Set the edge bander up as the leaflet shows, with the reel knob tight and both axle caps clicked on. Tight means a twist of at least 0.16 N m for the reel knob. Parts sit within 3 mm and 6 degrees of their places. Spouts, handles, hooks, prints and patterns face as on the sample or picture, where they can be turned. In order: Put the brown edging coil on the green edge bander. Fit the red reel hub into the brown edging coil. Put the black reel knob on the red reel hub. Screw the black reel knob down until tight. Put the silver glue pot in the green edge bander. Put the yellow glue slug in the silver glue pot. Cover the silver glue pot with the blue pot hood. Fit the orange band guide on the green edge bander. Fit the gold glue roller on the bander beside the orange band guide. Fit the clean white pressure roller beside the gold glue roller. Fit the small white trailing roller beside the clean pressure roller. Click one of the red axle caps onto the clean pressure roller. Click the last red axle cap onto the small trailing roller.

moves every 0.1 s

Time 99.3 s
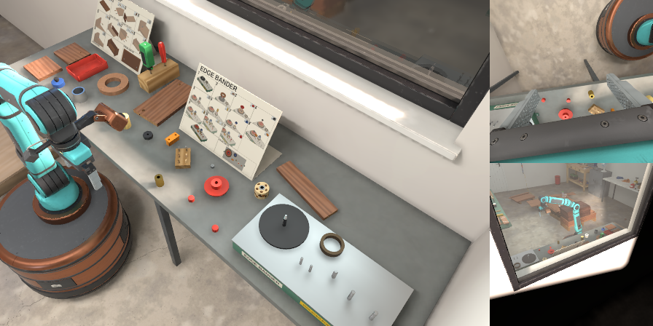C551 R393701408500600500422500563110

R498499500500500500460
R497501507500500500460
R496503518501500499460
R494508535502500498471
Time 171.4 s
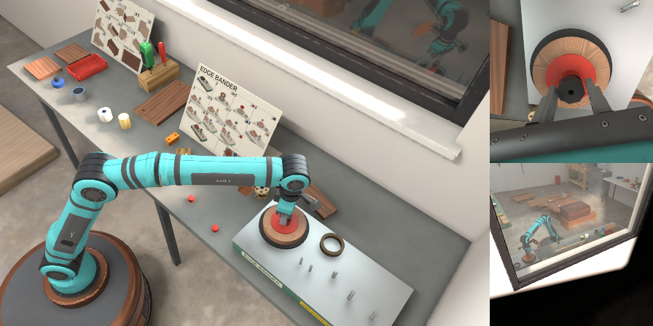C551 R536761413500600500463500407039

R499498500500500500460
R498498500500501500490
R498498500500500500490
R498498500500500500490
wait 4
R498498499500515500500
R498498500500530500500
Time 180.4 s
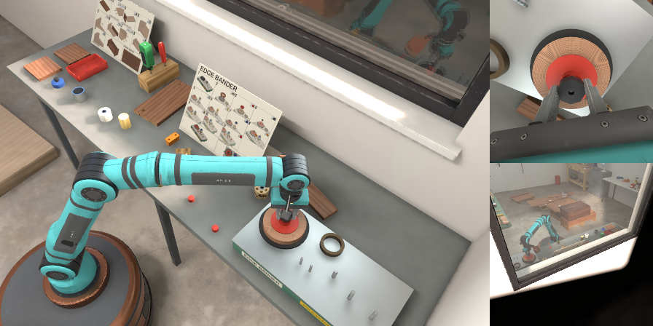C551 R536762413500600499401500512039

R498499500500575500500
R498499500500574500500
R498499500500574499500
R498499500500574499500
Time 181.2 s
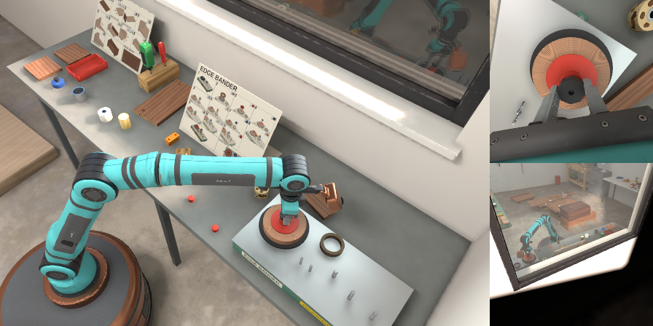C551 R536762413500600500513500599039

R498499500500575500500
R498499500500575500500
R498499500500574500500
R498499500500574500500
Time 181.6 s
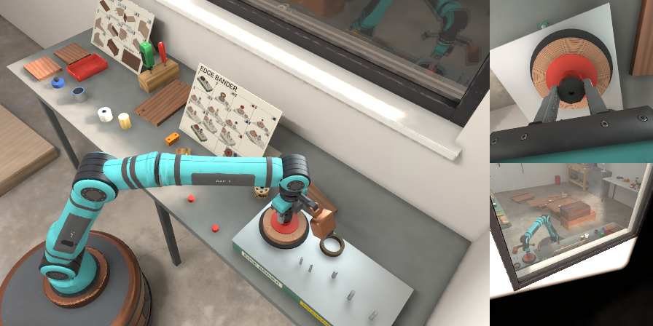C551 R536762413500600500580500559039

R498499500500574500500
R498499500500574500500
R498499500500574500500
R498499500500574500500
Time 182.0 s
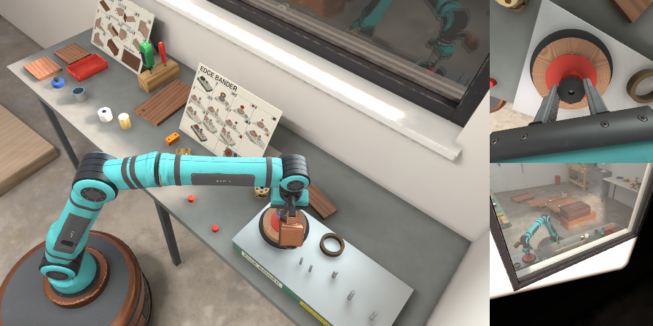C551 R536762413500600500599500484039

R498499500500574500500
R498499500500574500500
R498499500500571501500
R498499500500558501500
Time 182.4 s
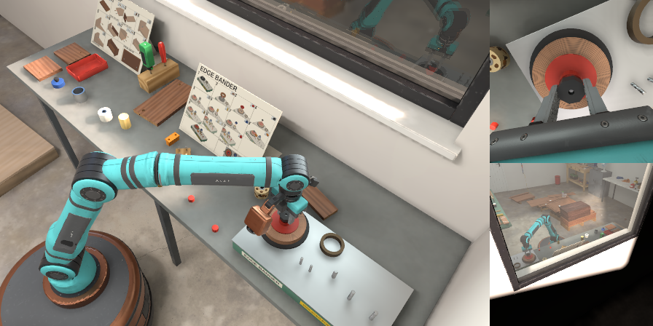C551 R536762413501600500566499425038

R498499500500542501515
R499499500500524501500
R499499500500512500500
hold
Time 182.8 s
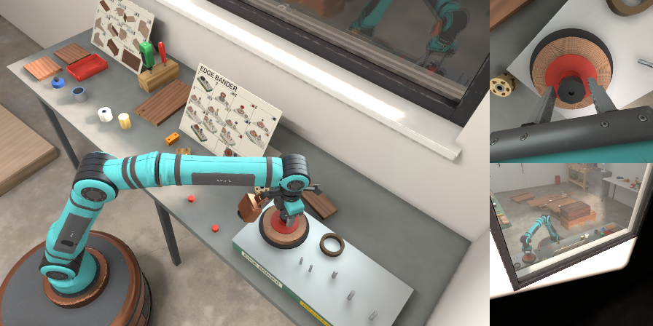C551 R536762413500600499533500406053

R498498500501499500500
R498498500501485500500
R498498499500469500500
R499498499500451500500
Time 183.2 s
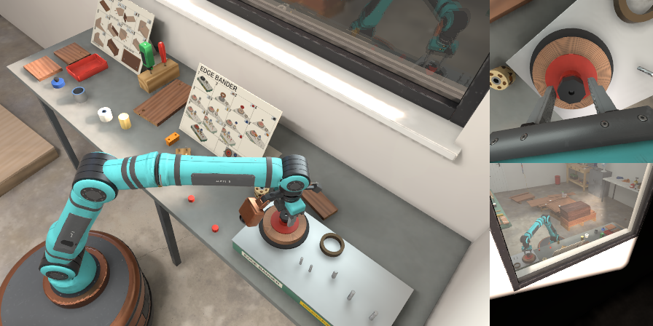C551 R536762413500600500549500413053

R499498500500438500500
R499498500500429500500
R499499500500426500500
R498498500500424499500
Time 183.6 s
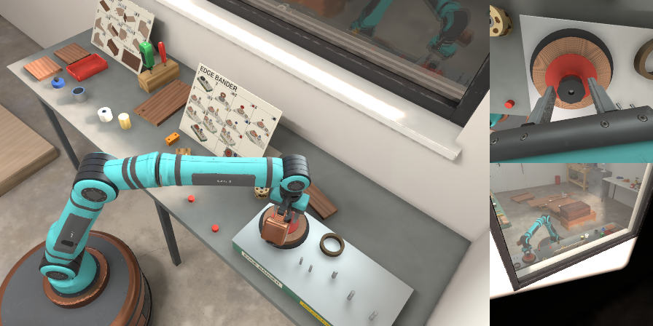C551 R536762413499600500595501469053

R498498500500424499500
R498498500500424499500
R499498500500424499500
R499499500500424500500
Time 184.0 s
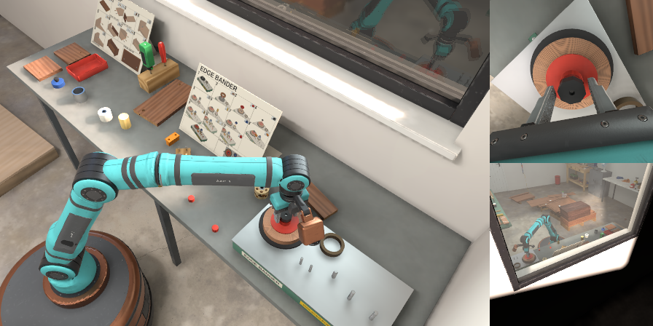C551 R536762413500600500588500548053

R499499500500424500500
R498498500500425500500
R498498500500425499500
R498498499501425499500
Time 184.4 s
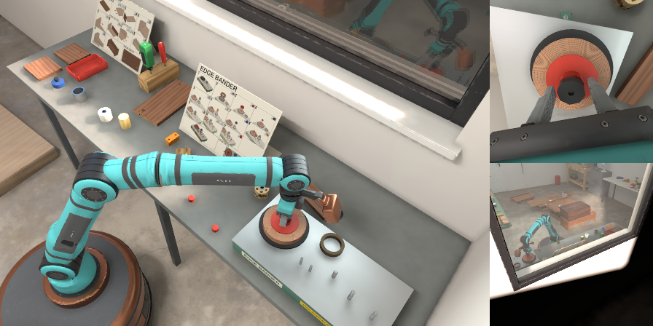C551 R536762413500600499525501597053

R499498499501424500500
R499498499501424500500
R499498500500424500500
R499499500500424500500
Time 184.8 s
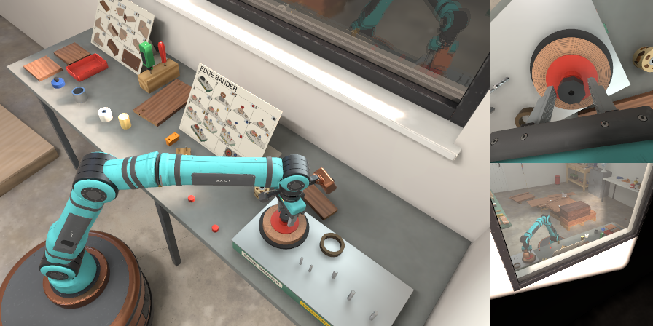C551 R536762413500600500446500584053

R498498500500424500500
R499498500501424500500
R499498500501424500500
R499498500501425500500
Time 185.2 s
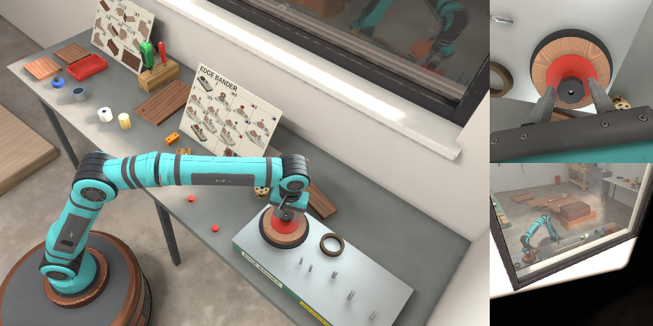C551 R536762413500600500402500518053

R499499500500427500500
R498499500500440500500
R498498499500457500500
R498498499500476500500
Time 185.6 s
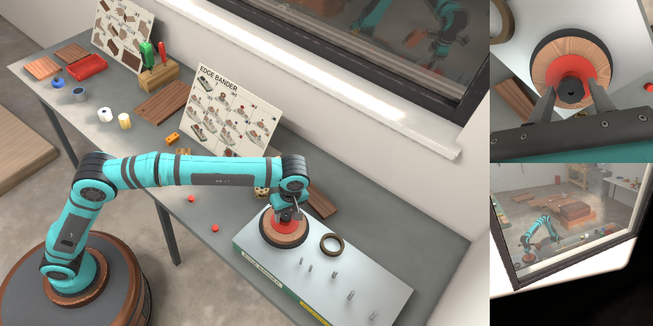C551 R536762413500600500410501457053

hold
R499498500500496500500
R499498500500499500460
R499498500500500500460
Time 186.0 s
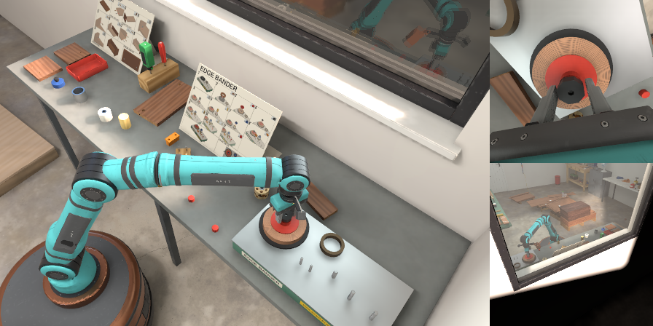C551 R536762413500600500413500451039

R499499500500500500460
R498499500500500500490
R498499500500500500490
R498499500500500500490
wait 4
R498499500500514500504
R498499500500529500500
